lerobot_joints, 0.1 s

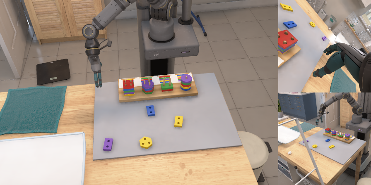R joints 27 33 -35 97 67 52 -97, 412 -335 887, 0 0 -100, 100 0 0, 70, tips 12 -2 104, 18 80 105, 4 81 105. Torso joints 492. Base. Camera 1455 -192 1813, -71 2 -70, 8 100 -5
{"j1.pos": 27.2, "j2.pos": 32.8, "j3.pos": -34.8, "j4.pos": 97.1, "j5.pos": 67.0, "j6.pos": 52.4, "j7.pos": -96.8, "grip.pos": 87, "thumb_x.pos": 12.2, "thumb_y.pos": -2.4, "thumb_z.pos": 104.5, "index_x.pos": 17.9, "index_y.pos": 80.1, "index_z.pos": 105.4, "middle_x.pos": 3.8, "middle_y.pos": 80.8, "middle_z.pos": 105.2, "t1.pos": 492.2, "forward.pos": 0.0, "left.pos": 0.0, "turn_left.pos": 0.0}

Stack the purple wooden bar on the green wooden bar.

{"j1.pos": 27.2, "j2.pos": 32.7, "j3.pos": -34.8, "j4.pos": 97.1, "j5.pos": 67.1, "j6.pos": 52.5, "j7.pos": -96.8, "grip.pos": 87, "thumb_x.pos": 12.2, "thumb_y.pos": -1.5, "thumb_z.pos": 104.5, "index_x.pos": 17.9, "index_y.pos": 80.3, "index_z.pos": 105.3, "middle_x.pos": 3.8, "middle_y.pos": 81.0, "middle_z.pos": 105.3, "t1.pos": 492.2, "forward.pos": 0.3, "left.pos": -57.6, "turn_left.pos": 0.1}
